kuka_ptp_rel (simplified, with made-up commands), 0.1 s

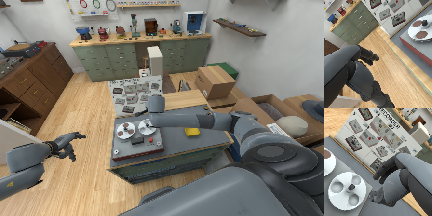R joints 35 48 -58 121 19 -82 74, 533 -97 226, -1 -1 -100, 100 -4 -1, 28, tips 17 24 124, 26 69 125, 6 69 125, -13 41 67. L joints 47 98 -91 125 18 -24 78, 481 319 188, 0 0 -100, -98 20 0, 96, tips 17 13 122, 29 -106 123, 6 -107 125, -18 -107 121. Torso joints 831. Base. Head -19 49. Camera 125 -25 754, 62 -22 -75, -33 -94 0

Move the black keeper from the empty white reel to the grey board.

R: PTP_REL {A1 0.00, A2 -1.16, A3 -0.83, A4 -1.41, A5 -0.95, A6 0.53, A7 0.32}
R: GRIP(27.8)
